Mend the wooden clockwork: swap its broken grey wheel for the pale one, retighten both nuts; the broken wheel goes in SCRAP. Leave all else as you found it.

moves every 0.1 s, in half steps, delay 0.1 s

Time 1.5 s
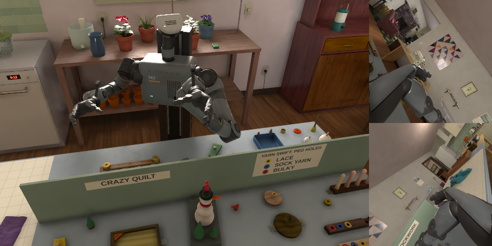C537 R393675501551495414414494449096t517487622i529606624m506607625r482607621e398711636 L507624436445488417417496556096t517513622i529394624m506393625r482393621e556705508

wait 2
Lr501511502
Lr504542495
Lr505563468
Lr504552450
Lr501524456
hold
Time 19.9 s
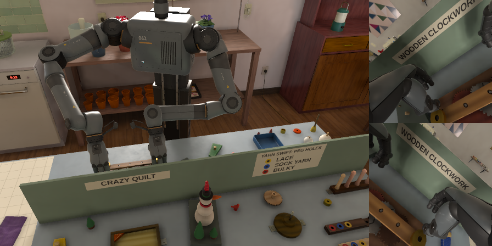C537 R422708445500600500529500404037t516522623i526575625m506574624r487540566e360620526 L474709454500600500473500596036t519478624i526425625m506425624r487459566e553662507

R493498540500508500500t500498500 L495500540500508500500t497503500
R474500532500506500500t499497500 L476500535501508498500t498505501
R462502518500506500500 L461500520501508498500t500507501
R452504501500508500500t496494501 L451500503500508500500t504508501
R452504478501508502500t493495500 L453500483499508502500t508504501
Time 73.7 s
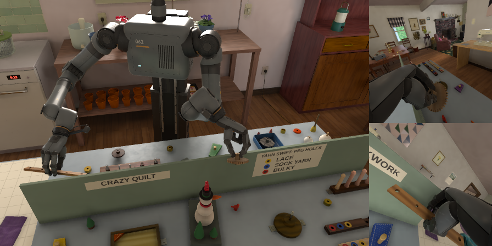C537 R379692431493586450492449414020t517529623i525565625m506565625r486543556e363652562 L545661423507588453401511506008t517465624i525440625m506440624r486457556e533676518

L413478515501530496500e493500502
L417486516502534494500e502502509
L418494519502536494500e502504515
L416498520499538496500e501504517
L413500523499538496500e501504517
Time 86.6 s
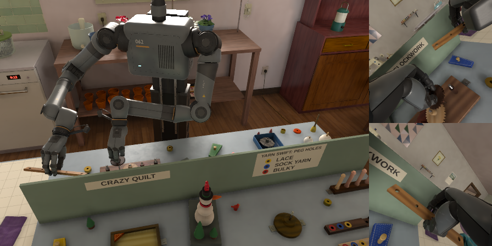C537 R379692431493586450492449414020t517529623i525565624m506565625r486543556e363652562 L431702458500600500500500600009t517467623i525441624m506441625r487458557e518669500

L501508498
L500508500
L502510501
L502510501
L500510500500502500500
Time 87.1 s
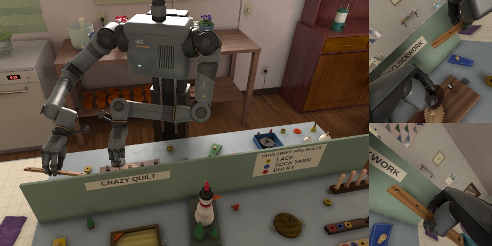C537 R379692431493586450492449414020t517529623i525565624m506565625r486543556e363652562 L431704457500600500500500600009t517467623i525442624m506441624r486457556e518669500

L500508500
L500506500
L500504500
hold
hold
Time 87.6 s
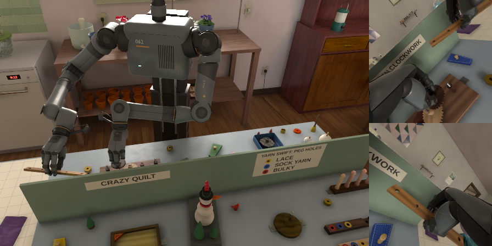C537 R379692431493586450492449414020t517529623i525565624m506565625r486543556e363652562 L431706457500600500501500600009t517467623i525442624m506441624r486457556e519670501

hold
L500510500
L500520500
L500526500
L500528500
L500528500
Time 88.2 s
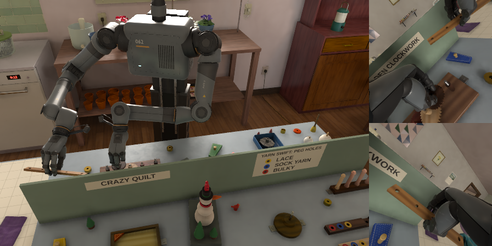C537 R379692431493586450492449414020t517529623i525565624m506565625r486543556e363652562 L431710458500600500501500600009t517467623i525442624m506441624r486457556e519670501

L500526500
L500520500
L500514500
hold
hold
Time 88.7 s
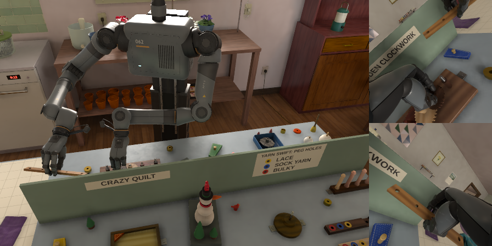C537 R379692431493586450492449414020t517529623i525565624m506565625r486543556e363652562 L431716458500600500501500600009t517468624i524442624m506441624r486457556e519671502

hold
Lt501494499i500502499m500504499
L500498500t500499500i500501500m500501500
Lt500501500i500499500m500499500
Lt500501500i500498500m500498500
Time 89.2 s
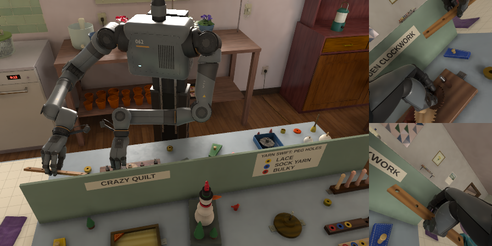C537 R379692431493586450492449414020t517529623i525565624m506565625r486543556e363652562 L431716458500600500501500600011t517469624i525441625m506441625r486457556e519671502

L500498500t500502500i500497500m500498500
L500496500t500502500i500497500m500497500
L500486500t500508499i501491500m500491500r500501504e500496492
R503500503 L500474500t500512499i501486500m500487500r500503506
R514502508500498500500 L502454499t500509500m500489500r500502507
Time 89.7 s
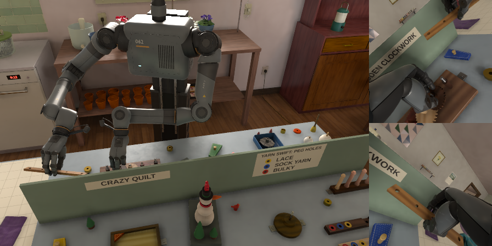C537 R379692431493586450492449414020t517529623i525565624m506565625r486543556e363652562 L431714458500600500501500600024t517474624i525435624m506434624r487458558e519670502

R531502515502496501500 L507440504499498502500r500501506
R553504525502492501500 L536460529493498510500r500500504
R571508534501488502500 L569490550484498519500r500500503e598516536
R586508542501486502500e531526531 L579506559481496524500e616512545
R589508545504486501500e542534535 L575508558480496526500e611502548
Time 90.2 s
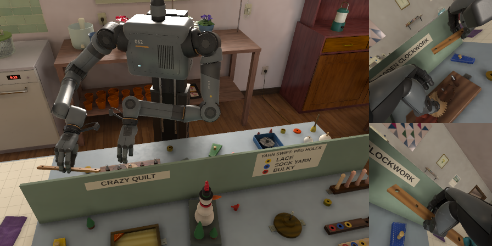C537 R392694437495587450498450413020t517529623i525565624m506565625r486543556e365653566 L440705464490599492500508600040t516482624i526425625m506425624r487460566e530672505

R588508543511488499500e533526522 L568510554483498522500
R586510541517488499500 L566512554486498519500
R583510538521490498500 L566512556
R584508536526490497500 L569510557499498502500
R582504533529488500500e490500456 L570510555507498491500e558476531
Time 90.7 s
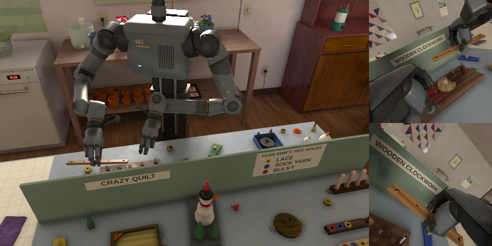C537 R416696449501593463507463408020t517529623i525565624m506565625r486543556e372660570 L458707480475595480496519598040t516482624i526425625m506425624r487460567e557669517

R578504532532486503500e475490435 L567510552513498485500e546478523
R575506529534488503500e472484420 L563510549519498478500e535482524
R573510529532488503500e480484414 L561512548522498475500e527486524
R569516529528488504500e490486418 L557516547519500478500
R560522525524492503500e496488426 L552518544513500483500
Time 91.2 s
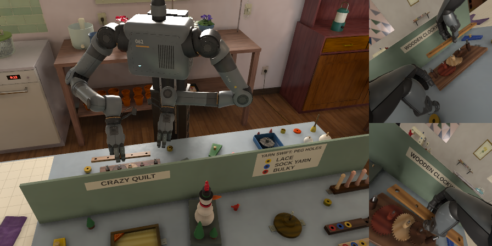C537 R437699459501600491519491402020t517529623i525565624m506565625r486543556e368658553 L477710494491599494496506600040t516482624i526425625m506425624r487460567e569663525

R536526514515496500500e495488451 L539518532510498488500
R511528505e497492481 L524516519507498491500
R500520500 L510510509
R498508499 L503504505
hold
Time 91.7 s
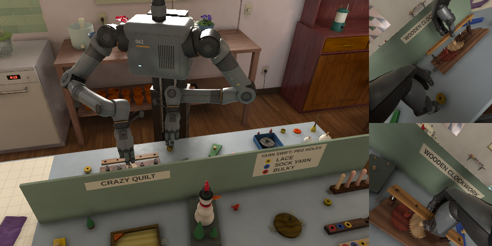C537 R444705462500600500522500402020t517529623i525565624m506565625r486543556e367656542 L485714501499600500496500600040t516482624i526425625m506425624r487460567e574661529

hold
hold
hold
hold
R500502500t501520494i500489497m500489495
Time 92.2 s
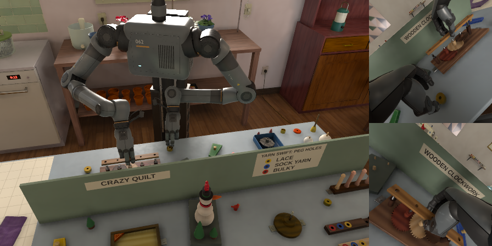C537 R444705462500600500522500402020t517529623i525565624m506565625r486543556e367656542 L485714501499600500496500600040t516482624i526425625m506425624r487460567e574661529

R502508501500498500500
R502510499
R501510498499498502500
R501510498
R500510500500498500500
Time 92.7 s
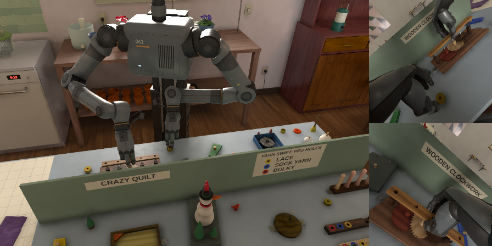C537 R444708462500600500523500403020t516528623i525564624m506564624r486543556e368656542 L485714501499600500496500600040t516482624i526425625m506425624r487460567e574661529

R500510500t503522494i500490497
R500512500
R500498500
hold
hold
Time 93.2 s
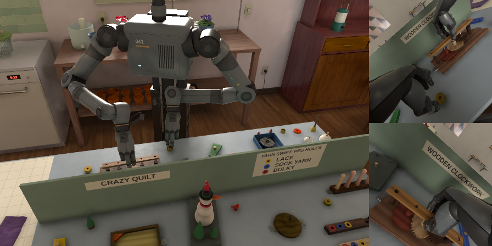C537 R444708462500600500524500403020t516528624i525564624m506564624r486543556e368656542 L485714501499600500496500600040t516482624i526425625m506425624r487460567e574661529

hold
hold
hold
R500496500
R500494500
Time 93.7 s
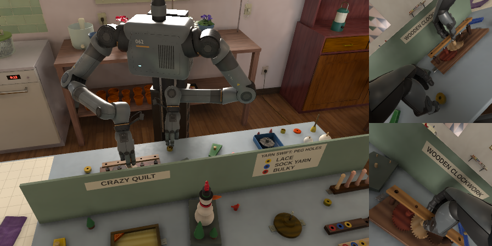C537 R444708462500600500524500403020t516528624i525564624m506564624r486543556e368656542 L485714501499600500496500600040t516482624i526425625m506425624r487460567e574661529

R500494500500502500500
hold
hold
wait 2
R500500500501500498500
R499502498501500496500
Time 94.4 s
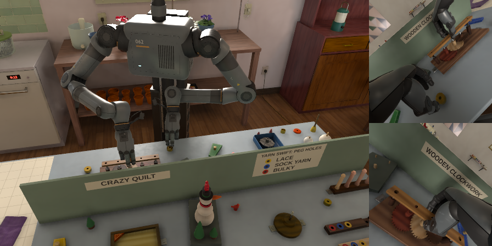C537 R444707462500600500523500403020t516528624i525564624m506564624r486543556e367656542 L485714501499600500496500600040t516482624i526425625m506425624r487460567e574661529

R499504498501502496500
R500508500
R500510500
R500510500
R500510500
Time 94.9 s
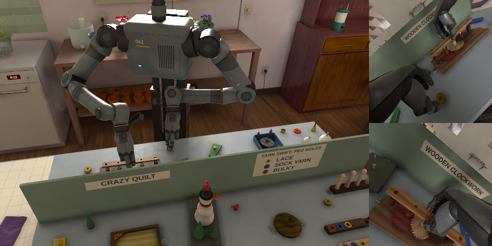C537 R444709462502600500522500402020t516528624i525564624m506564624r486543556e368656542 L485714501499600500496500600040t516482624i526425625m506425624r487460567e574661529

R499512502
R499512502
R500512500t503522493i500490497m500490497
R500510500
R500510500
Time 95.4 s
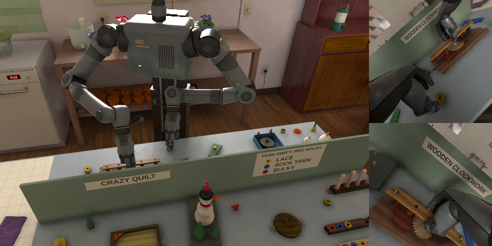C537 R444712462502600501522500402020t516528624i525564624m506564625r486543556e368656543 L485714501499600500496500600040t516482624i526425625m506425624r487460567e574661529

hold
R500502500
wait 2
R500500500t502513497i500494499m500494498
R500498500t500501500i500499500m500499500
Rt500499500i500501500m500501500
Rt500499500i500501500m500502500
Rt500499500i500502500m500502500
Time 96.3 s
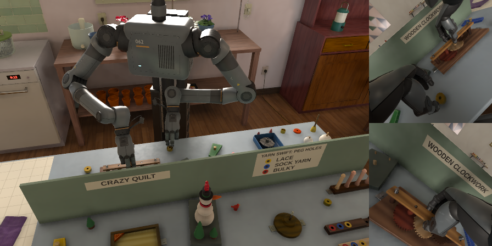C537 R444713462502600501522500402023t516526624i525566625m506566625r486543556e368657543 L485714501499600500496500600040t516482624i526425625m506425624r487460567e574661529

R500496500t500498500i500503500m500503500
R500484500t500492500i501508500m500508500r500499503
R496470501498500499500m500508500r500497506e493494504
R476456504492502498500r500498507e480482521
R450454507486504498500t500498500i500502500r500498506e462466539
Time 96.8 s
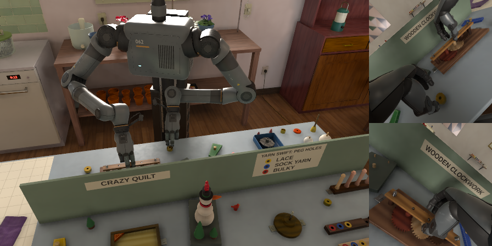C537 R443708462502600499522499402038t517519624i526574625m506574625r487541560e367656543 L485714501499600500496500600040t516482624i526425625m506425624r487460567e574661529

R425466510484508500500r500500505e453454556
R406482511485510500500r500500503e453444564
R398490509491510502500e457438557
R398496509496512505500r500500501
R400510508501512504500
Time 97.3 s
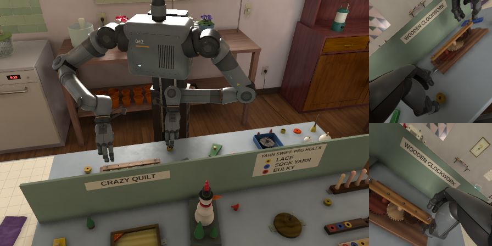C537 R420702464502599487514487402041t516518624i526575625m506575625r487540566e356643557 L485714501499600500496500600040t516482624i526425625m506425624r487460567e574661529

R403524506503510503500
R409536506510510503500
R420542505515508500500
R441536502515506498500
R463524500511504499500
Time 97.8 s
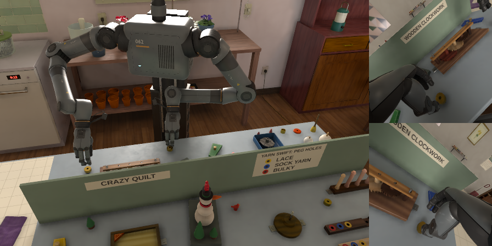C537 R395710466499600496505496400041t516518624i526575625m506575625r487540567e350629562 L485714501499600500496500600040t516482624i526425625m506425624r487460567e574661529

R484514500506502500500
R494506500
hold
hold
hold
R502514501501500498500 L498512499
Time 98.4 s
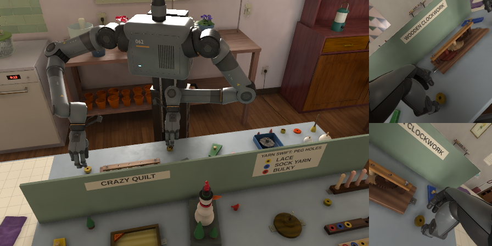C537 R392713466500600500504500400041t516518624i526575625m506575625r487540567e349628561 L485714501499600500496500600040t516482624i526425625m506425624r487460567e574661529

R502528501 L498528501
R500540500 L498540501
R499546502 L498546501
R501540502 L498540499
R500528500 L500528500
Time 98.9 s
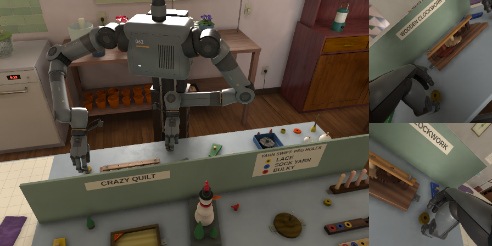C537 R392721466501600500504500400041t516518624i526575625m506575625r487540567e351633560 L484722501500600500496500600040t516482624i526425625m506425624r487460567e572662529

R500514500 L500514500
hold
hold
hold
Rt500506500i499494500m500494500 Lt500494500i500505500m500505500
hold
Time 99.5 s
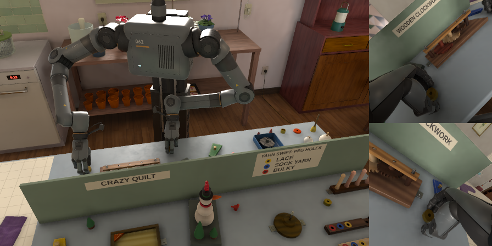C537 R392725466500600500504500400041t516518624i526575625m506575625r487540567e352635560 L484726501499600500496500600040t516482624i526425625m506425624r487460567e572662530

Rt500506500i499494500m500494500 Lt500494500m500505500
Rt500505500i500499500m500494500 Lt500495500i500505500m500505500
Rt500505500m500494500 Lt500495500m500505500
Rt500505499m500493499 Lt500495500i500505500m500505500
Rt500502499i500497499m500498499 Lt500501500i500505500m500499500
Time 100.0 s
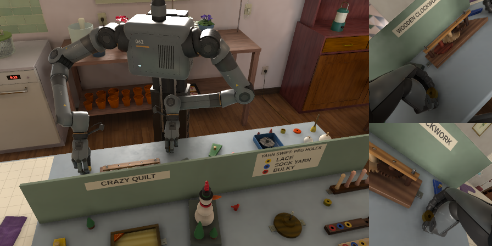C537 R392725466500600500504500400026t516525624i526569625m506566625r487540567e352635560 L484726501499600500496500600025t517474624i525432625m506432625r487460567e572662530

Rt501507498i500494499m500496498r500500499 Lt501496499i500501500m500502499
Rt501513497i499492498m500494497r500500497 Lt501489497i500503499m500505498r500500498
Rt501515496m500493497 Lt501486496m500506498r500500497
Rt501512497i500495499m500495498r500500497 Lt501487497i500504499
Rr500500497 Li500505498m500506498r500500497
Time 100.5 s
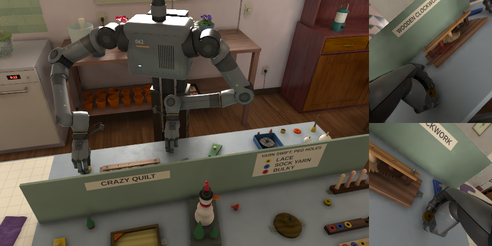C537 R392725466500600500504500400023t516527623i525567624m506565625r487540564e352635560 L484726501499600500496500600023t517473623i525433625m506433625r487459565e572662530

Rt502510498r500500497 Lm500507498r500500497
Rr500500497
Lr500500497
R500492500r500501497 L500492500
R500478500 L500478500e504496493
